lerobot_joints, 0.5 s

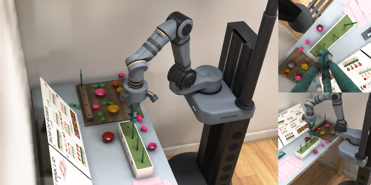R joints -14 -10 5 120 -18 65 6, 463 145 168, 0 -1 -100, 0 100 -1, 2. Torso joints 714. Base. Camera 821 1331 1332, -23 -74 -63, -96 27 5
{"j1.pos": -13.8, "j2.pos": -9.7, "j3.pos": 5.5, "j4.pos": 119.5, "j5.pos": -18.0, "j6.pos": 64.7, "j7.pos": 6.3, "grip.pos": 2, "t1.pos": 714.3, "forward.pos": 0.0, "left.pos": 0.0, "turn_left.pos": 0.0}

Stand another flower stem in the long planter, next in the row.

{"j1.pos": -13.9, "j2.pos": -9.5, "j3.pos": 6.8, "j4.pos": 121.5, "j5.pos": -16.7, "j6.pos": 60.7, "j7.pos": 7.5, "grip.pos": 0, "t1.pos": 714.3, "forward.pos": 0.0, "left.pos": 0.1, "turn_left.pos": 0.0}
